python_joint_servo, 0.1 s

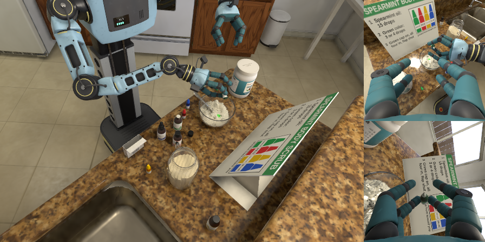R joints 47 15 -57 99 11 -45 57, 600 94 1088, 77 57 -28, 41 -11 90, 32, tips 19 -24 131, 19 24 131, -19 14 128, -19 -14 128. L joints 72 78 -51 131 81 -63 116, 491 200 1193, 66 -39 -64, -50 -87 0, 52, tips 19 34 131, 19 -34 131, -19 -33 131, -19 33 131. Torso joints 751. Base. Camera 927 -445 1681, -42 43 -80, 64 76 7
right.servo_j([0.812, 0.263, -0.996, 1.722, 0.185, -0.779, 0.989])
right.gripper.move(0.032)
right.move_thumb(0.019, -0.024, 0.131)
right.move_index(0.019, 0.024, 0.131)
right.move_middle(-0.019, 0.014, 0.128)
right.move_ring(-0.019, -0.014, 0.128)
left.servo_j([1.260, 1.357, -0.886, 2.291, 1.418, -1.093, 2.023])
left.gripper.move(0.052)
left.move_thumb(0.019, 0.034, 0.131)
left.move_index(0.019, -0.034, 0.131)
left.move_middle(-0.019, -0.033, 0.131)
left.move_ring(-0.019, 0.033, 0.131)
torso.move(0.751)
base.move(0.000, 0.000, 0.000)

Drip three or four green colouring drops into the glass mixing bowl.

right.servo_j([0.667, 0.202, -0.896, 2.001, 0.228, -1.100, 1.271])
right.move_middle(-0.019, 0.003, 0.123)
right.move_ring(-0.019, -0.003, 0.123)
left.servo_j([1.261, 1.357, -0.885, 2.291, 1.419, -1.095, 2.023])
